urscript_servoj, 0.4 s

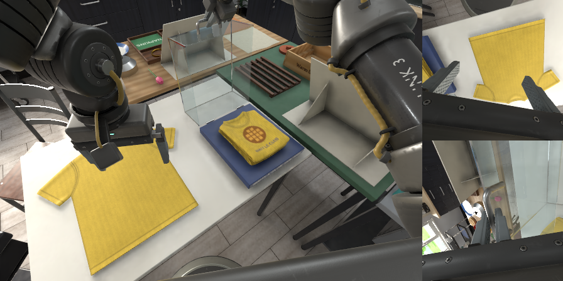R joints 110 -1 -122 29 -46 29 25, 834 -99 359, 57 28 -77, -69 -33 -64, 10. L joints 132 18 -101 135 -62 29 -149, 344 111 303, 0 0 -100, 0 100 0, 110. Torso joints 734. Base. Head -8 52. Camera 123 -10 623, 61 -9 -79, -14 -99 0
servoj([1.9144, -0.0162, -2.1303, 0.5091, -0.8095, 0.5146, 0.4301]) # right
rq_move(232) # right
servoj([2.2973, 0.3082, -1.7676, 2.3638, -1.0781, 0.5013, -2.5979]) # left
rq_move(0) # left
set_torso([0.734])
set_base([0.000, 0.000, 0.0000])
set_head([-0.1384, 0.9075])

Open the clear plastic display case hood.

servoj([1.8758, -0.0918, -2.2930, 0.3639, -0.7089, 0.6623, 0.5097]) # right
rq_move(239) # right
servoj([2.2963, 0.3084, -1.7698, 2.3575, -1.0798, 0.5036, -2.6052]) # left
set_base([0.000, 0.000, 0.0006])
set_head([-0.1403, 0.9071])
